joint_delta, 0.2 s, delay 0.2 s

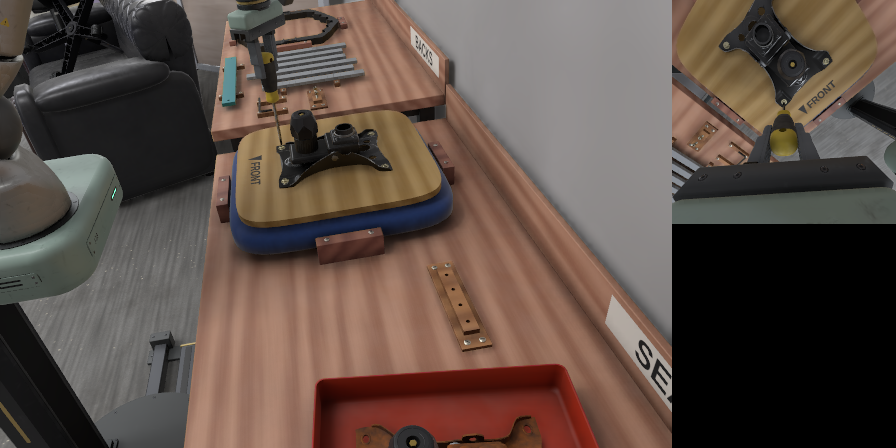R joints -19 28 24 101 -14 54 -92, 450 310 261, 0 0 -100, -64 -77 0, 31. Torso joints 557. Base. Camera 492 -770 624, 4 81 -58, 99 -13 -11

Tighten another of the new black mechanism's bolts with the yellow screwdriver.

R596525629504418515017491 B500500500
